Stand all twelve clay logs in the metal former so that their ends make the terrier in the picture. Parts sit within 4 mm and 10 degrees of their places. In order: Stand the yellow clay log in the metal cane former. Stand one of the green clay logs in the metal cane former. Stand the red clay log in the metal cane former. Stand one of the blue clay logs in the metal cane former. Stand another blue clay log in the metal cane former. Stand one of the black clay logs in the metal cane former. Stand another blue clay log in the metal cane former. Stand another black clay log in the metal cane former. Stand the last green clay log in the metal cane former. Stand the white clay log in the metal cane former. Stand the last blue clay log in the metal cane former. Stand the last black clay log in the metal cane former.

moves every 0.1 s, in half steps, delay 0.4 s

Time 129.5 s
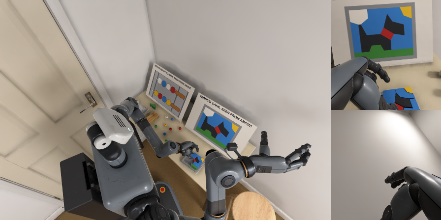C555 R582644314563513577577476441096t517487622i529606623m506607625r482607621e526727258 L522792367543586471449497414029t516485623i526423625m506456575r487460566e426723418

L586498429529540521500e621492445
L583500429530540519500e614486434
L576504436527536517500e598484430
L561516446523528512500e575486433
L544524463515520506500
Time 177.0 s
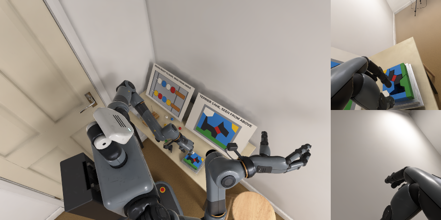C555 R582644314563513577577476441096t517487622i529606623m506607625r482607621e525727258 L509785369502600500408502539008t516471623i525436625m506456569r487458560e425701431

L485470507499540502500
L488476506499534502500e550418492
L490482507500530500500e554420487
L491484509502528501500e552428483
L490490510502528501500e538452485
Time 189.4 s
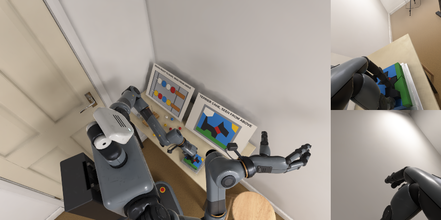C555 R582644314563513577577476441096t517487622i529606623m506607625r482607621e525727258 L515796365501600503409500541010t517474624i525438625m506455564r486457556e431709427

hold
Lt500502500i500499500
Lt500502500i500498500
Lt500503500i500497500
Lt501505500i501493500m500501505r500502504
Lt501502500i501495500m500500506r500501505
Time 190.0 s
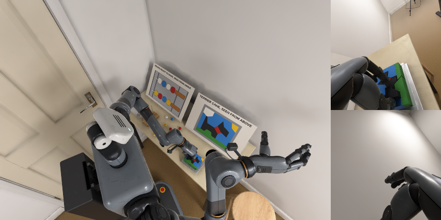C555 R582644314563513577577476441096t517487622i529606623m506607625r482607621e525727258 L515796365501600503409500541013t516475624i525436626m506455564r486457556e431709427

Lm500500506r500500506
Lt500499500m500500506r500501506
Lt500499500m500500505r500501505
Lm500500504r500502504
L500490500
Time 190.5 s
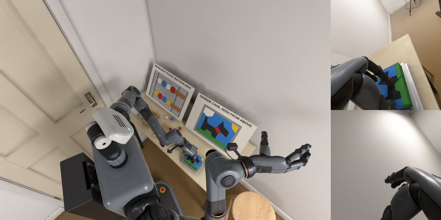C555 R582644314563513577577476441096t517487622i529606623m506607625r482607621e525727258 L515796365501600503409500541019t517479624i526430626m506456567r487458559e431709427

L500474500
L502446501
L504420501502502501500
L515406506
L528402513499502502500e524426522
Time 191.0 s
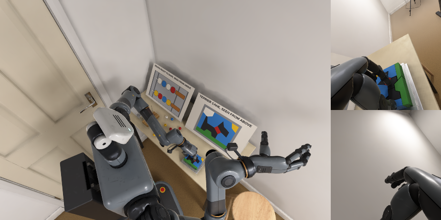C555 R582644314563513577577476441096t517487622i529606623m506607625r482607621e525727258 L515795365501600503409500541019t517478624i526429626m506456574r487460566e431709427

L529416514499502502500
L519442508500502500500
L506468502
L500486500
L500496500
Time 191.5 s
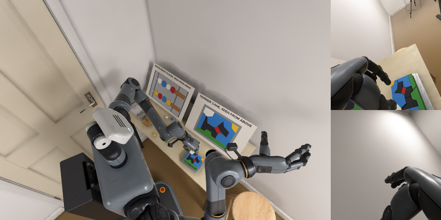C555 R582644314563513577577476441096t517487622i529606623m506607625r482607621e525727258 L518774367501600503409500542019t517478624i526429626m506456575r487460566e433695433

hold
hold
hold
hold
hold
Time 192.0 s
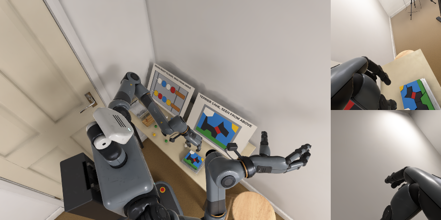C555 R582644314563513577577476441096t517487622i529606623m506607625r482607621e525727258 L520766368501600503410500543019t517478624i526429626m506456575r487460566e434688434

hold
hold
hold
hold
hold
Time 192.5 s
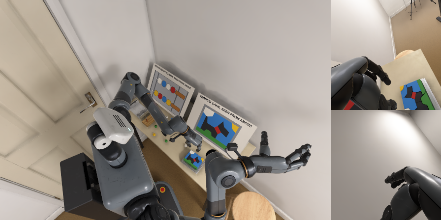C555 R582644314563513577577476441096t517487622i529606623m506607625r482607621e525727258 L520766368501600503409500543019t517478624i526429626m506456575r487460566e434689434

hold
hold
hold
hold
hold
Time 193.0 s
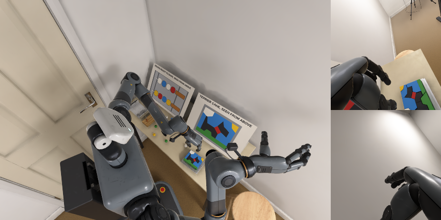C555 R582644314563513577577476441096t517487622i529606623m506607625r482607621e525727258 L520766368501600503409500543019t517478624i526429626m506456575r487460566e434689434

done
